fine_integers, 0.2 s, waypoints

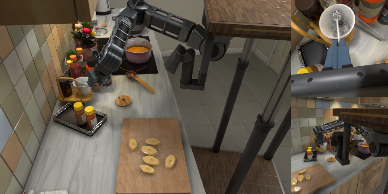R 852 201 1041, 60 -30 -74, -52 -85 -8, 4. Camera 460 970 1604, 14 -78 -62, -98 -17 0
85227,20081,104104,27073,-8129,10704,361

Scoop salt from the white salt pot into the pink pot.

85024,20249,103740,26109,-7770,12362,0
